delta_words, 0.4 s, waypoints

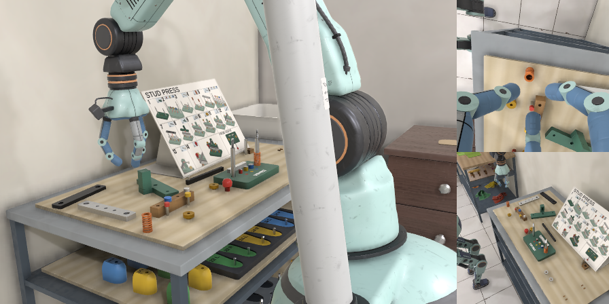R -216 252 942, 1 100 -1, -59 1 81, 33, tips 0 -25 147, 21 12 146, -21 13 147. Base. Camera 441, -1 25 97, 100 3 0

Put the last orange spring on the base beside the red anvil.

R right 22 down 133 away 22 ccw 5 tipleft 1t500500500i501500500m500500500 B500500500
